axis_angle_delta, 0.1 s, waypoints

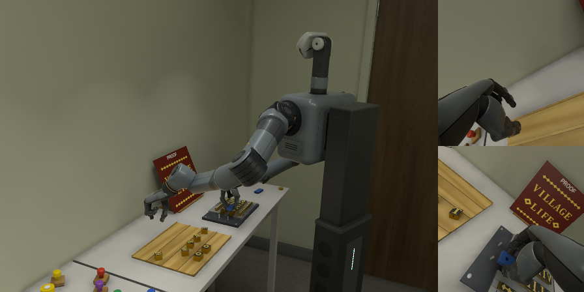R 376 135 871, -9 -4 -100, 91 40 -10, 21, tips 16 28 123, 25 65 125, 6 66 124, -13 42 56. L 366 531 934, 3 1 -100, -79 -61 -4, 16, tips 16 -24 123, 25 -68 125, 6 -44 75, -13 -40 66. Base. Camera -853 1256 1613, 73 -62 -27, -64 -77 2

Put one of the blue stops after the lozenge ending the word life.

right position: -0.6 2.2 -1.2; rotation: 0.68 -0.23 -0.70 0.3; gripper: 0.7; thumb: 0.2 1.2 -0.4; index: -0.1 -0.8 -0.2; middle: 0.0 -0.5 -0.2; ring: 0.0 0.0 0.1
left position: 0.0 -0.1 0.0; gripper: 1.6; thumb: 0.0 0.0 0.0; index: 0.0 0.0 0.0; middle: 0.0 0.0 0.0; ring: 0.0 0.0 0.0
base: 0.0 0.0 0.0
